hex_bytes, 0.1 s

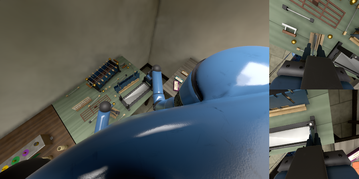R 147 806 501, -14 98 15, 75 0 66, 7. L -230 785 172, -19 98 10, 48 0 88, 24. Base. Camera 930, 0 90 43, 100 0 0

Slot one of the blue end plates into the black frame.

7E180189D800800800FE9800800800800800800BD8800800800
